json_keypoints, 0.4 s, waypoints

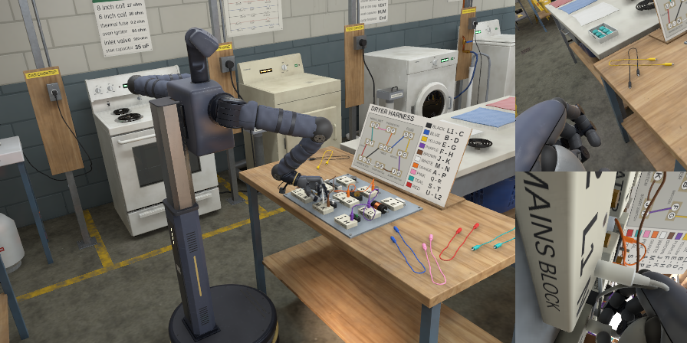R 386 -338 34, -1 -89 -46, 100 -1 0, 0, tips 14 36 105, 18 57 108, 6 44 64, -10 43 57, -22 42 51. L 319 432 271, -6 -33 -94, -99 17 0, 13, tips 17 -27 106, 18 -67 108, 6 -44 74, -10 -40 66, -21 -39 60. Base. Camera -594 -1679 865, 42 82 -38, 87 -49 -8
{"right": {"points": [387.4, -231.5, 89.4, 376.3, -337.6, 33.7, 396.3, -337.8, 33.7], "thumb": [14.2, 36.3, 105.2], "index": [18.4, 56.7, 108.4], "middle": [6.1, 44.5, 63.7], "ring": [-10.4, 43.1, 56.8], "little": [-22.2, 41.8, 51.5]}, "left": {"points": [325.5, 472.4, 383.7, 302.2, 435.1, 270.8, 335.2, 429.5, 270.8], "thumb": [17.2, -26.8, 106.4], "index": [17.6, -66.8, 108.0], "middle": [6.3, -43.6, 74.5], "ring": [-10.1, -39.7, 65.8], "little": [-21.5, -39.1, 59.7]}, "base": [0.0, 0.0, 0.000]}

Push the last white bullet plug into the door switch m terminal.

{"right": {"points": [387.2, -231.0, 89.7, 368.2, -337.8, 35.3, 403.8, -338.1, 35.0], "thumb": [17.4, 25.9, 107.0], "index": [16.4, 68.6, 108.2], "middle": [6.1, 43.1, 73.5], "ring": [-10.2, 39.9, 65.1], "little": [-21.5, 39.2, 59.8]}, "left": {"points": [327.2, 471.2, 383.9, 303.9, 434.0, 271.0, 336.7, 428.4, 271.0], "thumb": [17.1, -27.1, 105.3], "index": [17.6, -67.0, 108.0], "middle": [6.3, -43.7, 74.2], "ring": [-10.2, -39.8, 64.9], "little": [-20.7, -39.1, 59.3]}}
